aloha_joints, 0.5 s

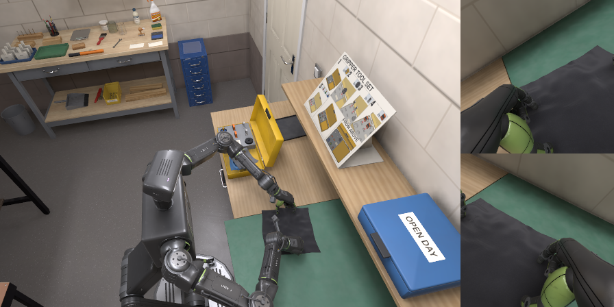R joints 70 35 -90 99 38 -63 87, 542 -86 22, 0 22 -98, 99 -12 -3, 40, tips 15 9 124, 15 84 126, 7 44 74, -10 40 66, -21 39 60. L joints 84 36 -108 90 54 -40 72, 571 103 24, -5 -22 -98, -99 13 2, 41, tips 15 -9 125, 15 -85 125, 6 -44 74, -10 -40 67, -22 -39 60. Torso joints 396. Base. Camera 207 -699 1397, 8 68 -73, 98 -18 -6
[1.475, 0.621, -1.887, 1.573, 0.945, -0.692, 1.261, 0.42, 0.015, -0.009, 0.125, 0.015, -0.085, 0.125, 0.006, -0.044, 0.074, -0.010, -0.040, 0.067, -0.022, -0.039, 0.060, 1.226, 0.611, -1.568, 1.727, 0.660, -1.094, 1.525, 0.42, 0.015, 0.009, 0.124, 0.015, 0.084, 0.126, 0.007, 0.044, 0.074, -0.010, 0.040, 0.066, -0.021, 0.039, 0.060, 0.396, 0.000, 0.000, 0.000]

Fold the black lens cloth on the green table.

[1.449, 0.613, -1.886, 1.552, 0.923, -0.676, 1.267, 0.42, 0.015, -0.009, 0.125, 0.015, -0.085, 0.125, 0.006, -0.044, 0.074, -0.010, -0.040, 0.067, -0.021, -0.039, 0.060, 1.204, 0.604, -1.572, 1.707, 0.639, -1.076, 1.529, 0.42, 0.015, 0.009, 0.124, 0.015, 0.084, 0.126, 0.006, 0.043, 0.074, -0.010, 0.040, 0.066, -0.021, 0.039, 0.060, 0.396, 0.000, 0.000, 0.000]
